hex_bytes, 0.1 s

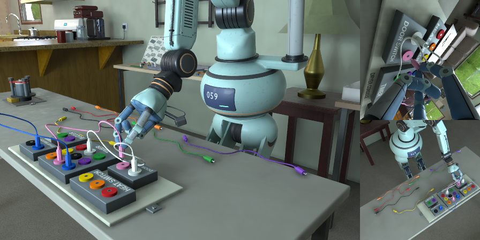R -135 266 708, -52 68 -52, -49 -73 -47, 15, tips 0 28 102, 8 2 144, -9 3 144. Base. Camera 1068, 0 28 96, 100 1 0

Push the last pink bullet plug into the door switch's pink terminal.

7F67DE814800800800FFF800800800800800800800800800800800800
